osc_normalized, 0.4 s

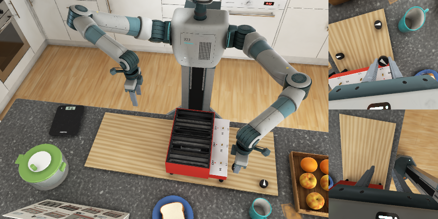R 465 -272 1162, 0 0 -100, -100 0 0, 65. L 720 250 1063, 0 0 -100, 100 -10 0, 36. Base. Camera 1288 76 2193, -59 -15 -79, -18 98 -5

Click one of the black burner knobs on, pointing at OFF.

[0.000, 0.000, 0.000, 0.000, 0.000, 0.000, -0.01, -0.069, -0.265, 0.081, 0.002, 0.000, -0.692, 0.65, 0.000, 0.000, 0.000]
